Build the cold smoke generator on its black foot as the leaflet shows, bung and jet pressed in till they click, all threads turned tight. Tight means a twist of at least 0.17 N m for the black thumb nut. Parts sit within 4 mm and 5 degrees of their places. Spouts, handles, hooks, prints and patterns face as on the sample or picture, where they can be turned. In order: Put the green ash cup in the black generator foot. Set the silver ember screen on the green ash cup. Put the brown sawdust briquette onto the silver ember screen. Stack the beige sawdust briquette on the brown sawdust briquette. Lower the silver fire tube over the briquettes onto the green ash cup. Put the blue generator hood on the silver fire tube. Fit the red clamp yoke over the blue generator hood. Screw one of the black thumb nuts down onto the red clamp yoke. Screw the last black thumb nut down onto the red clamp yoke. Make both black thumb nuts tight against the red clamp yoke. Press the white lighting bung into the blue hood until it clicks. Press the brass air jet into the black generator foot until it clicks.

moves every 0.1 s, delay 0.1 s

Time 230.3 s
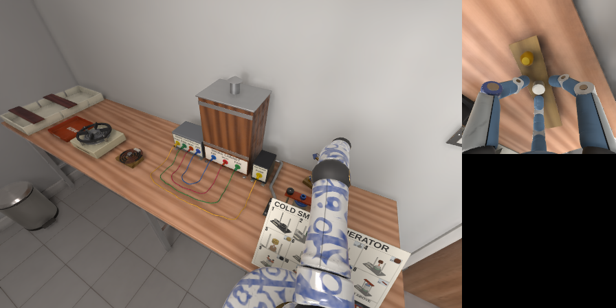C544 R609692400500600501599500490038t500474647i523514646m477513647e567603335

hold
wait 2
Rt500505500i496498500m504498500
hold
Rt500505500i496498500m504498500
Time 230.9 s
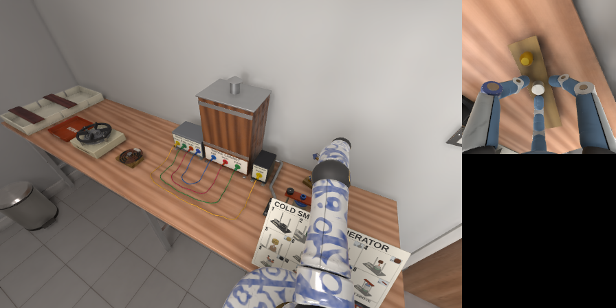C544 R609692400500600501599500490036t500474647i523513646m477513647e567603335

Rt500505500i496497500m504498500
Rt500505500i496497500m504498500
Rt500505500i496497500m504498500
Rt500505500i496498500m504497500
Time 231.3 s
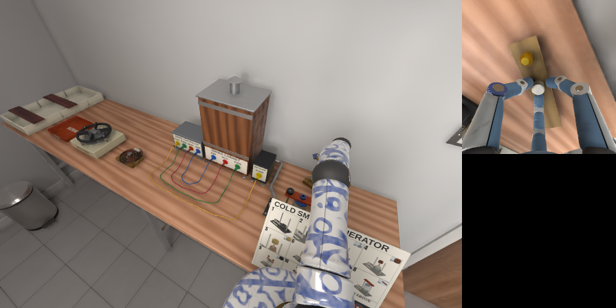C544 R609692400500600501599500490024t500481647i518510647m482510647e567603335

Rt500501500i496498500m500499500
Rt500499500i496498500
Ri496497500m500500499
Rt500507497i494496497m509495496
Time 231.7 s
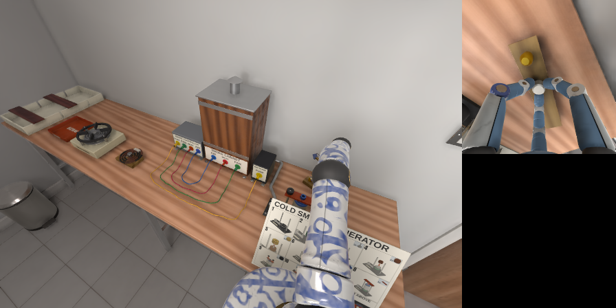C544 R609692400500600501599500490020t500483647i514508647m483510647e567603335

Rt500519491i481489488m523488487
Rt500525486i475486480m529484480
Rt500523487i475486481m527483481
hold
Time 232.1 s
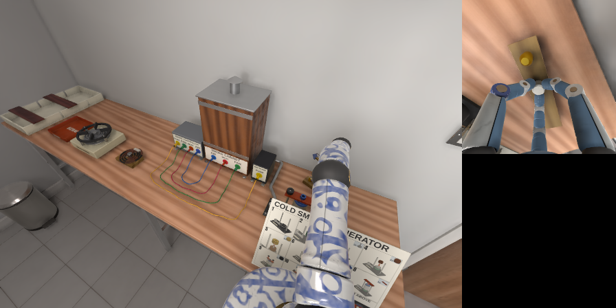C544 R609692400500600501599500490015t500485646i512507646m485510646e567603335

hold
R500495500
R499488499
R498477497501500500500
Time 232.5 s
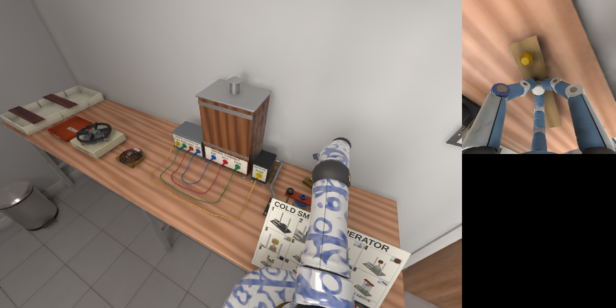C544 R609692399500600501599500490015t500485646i512507646m485510646e567603335

R495467495502499499500
R489460489504499498500
R482458481506499497500t500523486i474486480m528481479
R477459475508498496500
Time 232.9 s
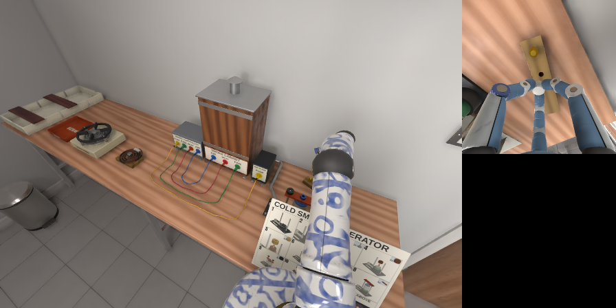C544 R606677396502600506600499490015t500485646i512507646m485510646e559581329

R474461473509498496500t500526484i471484477m531479476
R473462473508498496500t500528482i469482473m534478472
R473462473507498496500t500529481i467481471m535477470
R473463473505497497500
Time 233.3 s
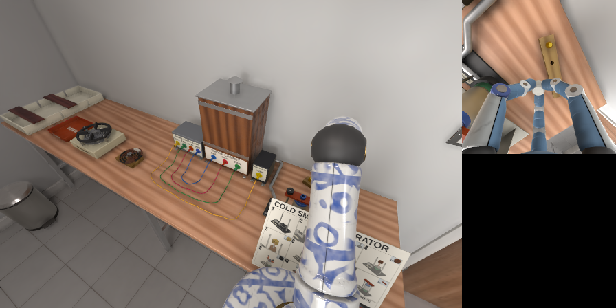C544 R597662387507598518600494493015t500485646i511507645m485509646e550561318

R473464473503496498500
R471468472498496500500
R469473471493496502500
R468483471488497504500
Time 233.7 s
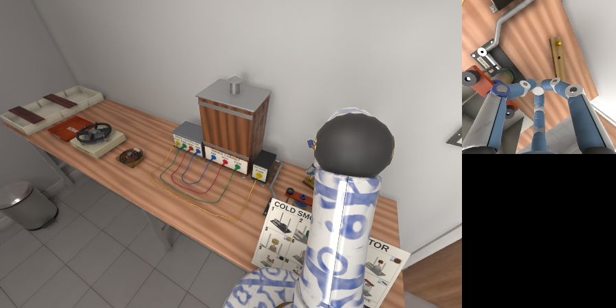C544 R583645373508597523600492498014t500485646i511507645m485509646e540544297

R470493472486498506500
R476505478486498505500
R482514484489499504500
R489516491493499503500t500527482i470483474m532478473
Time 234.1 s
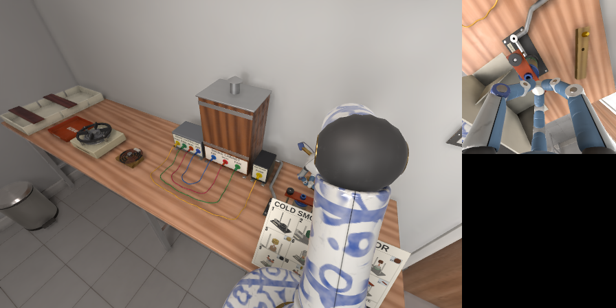C544 R571644362502600506600498503014t500485646i511507645m485509646e537543295

R496512495t500522488i475486482m526481481
R500507498t500521488i476487483m525481482
R500502500m525481481
hold
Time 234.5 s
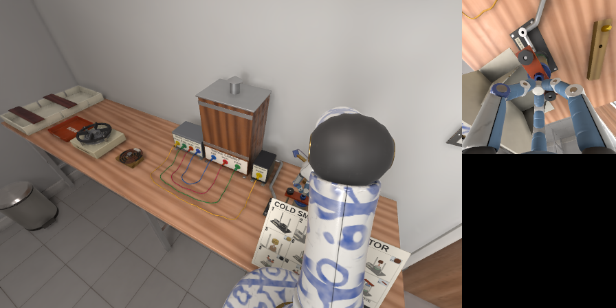C544 R569649359500600501600500504015t500485646i511507645m485509646e537544297

hold
hold
hold
R500502501499500500500
R501505501
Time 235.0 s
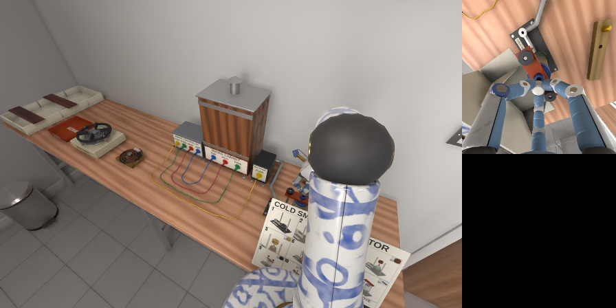C544 R569649360500600501600500504015t500485646i511507645m484509646e537544298

R501507501499500499500
R501509499
R500509499
R500507500
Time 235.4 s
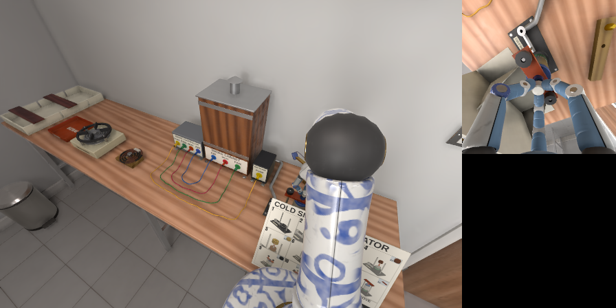C544 R569652360500600500600500504015t500485646i511507645m484509646e537545299

Rt499525485i473484479m529479477
Rt499527482i471483475m532478473
Rt499530480i468481471m535477469
Rt499530480
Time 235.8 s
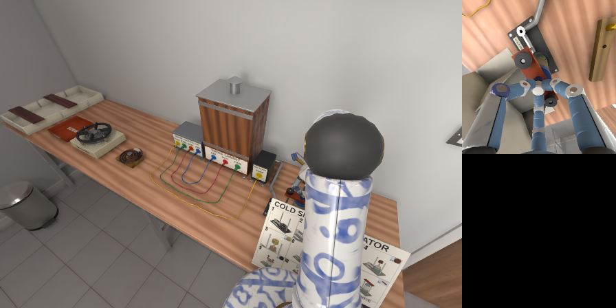C544 R569653360500600500600500504014t500485646i511507645m485509646e537546300

R501502500t499529481i468481472
R501504500t499529481m535476470
R501507500
R501509500
R501510500
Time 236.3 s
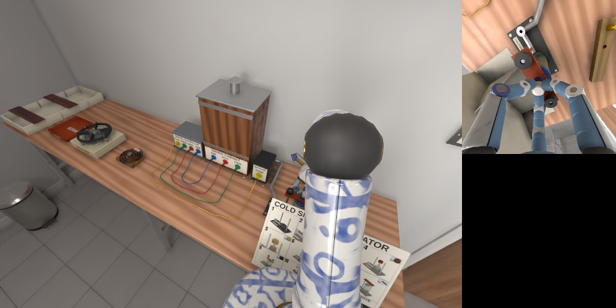C544 R569654360500600500600500504014t500485646i511507645m484509646e537546301

R501511500i468481472m536479470
R501510500
hold
hold
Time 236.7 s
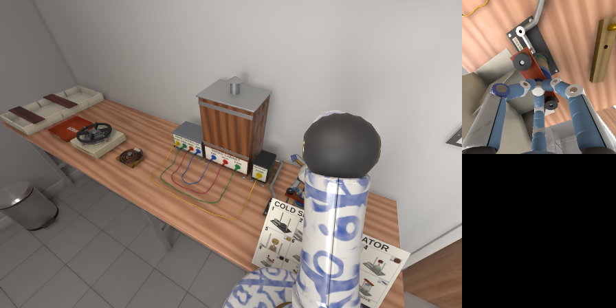C544 R569655360500600500600500504014t500486646i511507645m485509646e538546302

R501506500
R501503500
R501502500
hold
hold
R501500500
R501499500
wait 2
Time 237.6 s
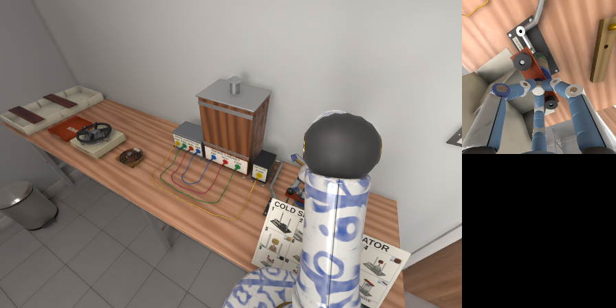C544 R569655360500600500600500503015t500485646i511507645m484509646e537546301

R501500500500500500500t500516492i482489488m520488488
Rt500501500i499500500m501500500
Rt500499500i501500500m499500500
Rt500499500i501501500m499501500
Rt500499499i501501499m499501499
Rt500498499i502501499m499501499
Rt500494499i507504500m495503500
Rt500493500i507504501
Rm497502501
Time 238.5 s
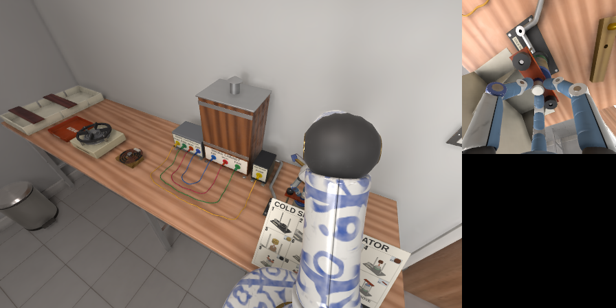C544 R569655360500600500600500504026t500479646i516510645m480512646e537546301

Rt500498501
Rm501499500
Rm501499500
Ri501500501
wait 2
R500495499
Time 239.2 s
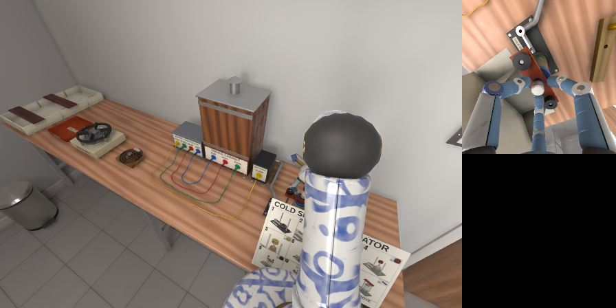C544 R569655360500600500600500504033t500476647i521512647m479512647e537546301

R500488500i501500500m499500500
R503480504502499499500
R506477509505498498500
R512484516510496496500
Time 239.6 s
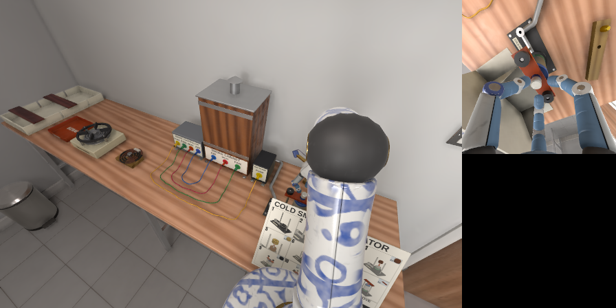C544 R570649361501600502600499504034t500476647i522512647m478512647e537545298

R518494524514494494500
R522504529515492493500
R523511531515491492500
R524519533514490491500
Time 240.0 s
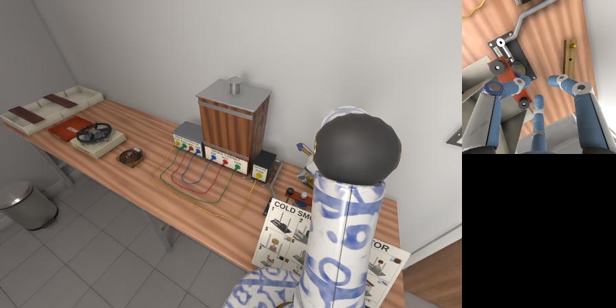C544 R579648374509597524598487514034t500476647i522512647m478512647e540545298

R525525533512489491500
R525531533509488491500
R524535533506487491500
R523538532504487492500
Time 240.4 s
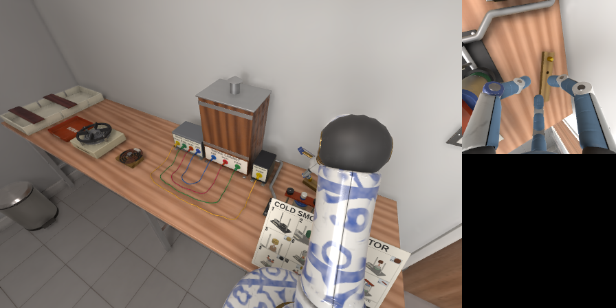C544 R590660389516591539592472529034t500476647i522512647m478512647e548553310

R522539530502487492500
R519536526501487492500
R515530523501487493500
R511521516501490495500
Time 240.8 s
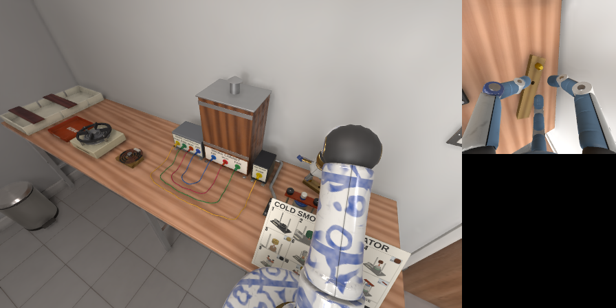C544 R597674400518589542582463543034t500476647i522512647m478512647e556563318

R507513509501494496500
R503506504
hold
hold
